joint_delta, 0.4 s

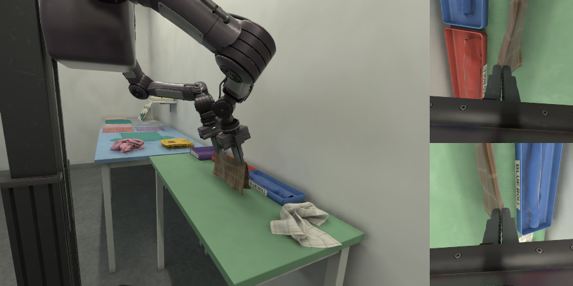R joints 54 22 -83 87 -63 -49 48, 492 -36 136, 36 0 -93, 93 1 36, 2. L joints 29 36 -50 97 -61 -57 20, 491 147 137, 35 0 -94, -94 -1 -35, 2. Torso joints 871. Base. Camera 69 -702 365, 42 88 -21, 91 -42 3

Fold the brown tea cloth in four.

R500498497497512491497502 L501508491505529499482498 B500500500
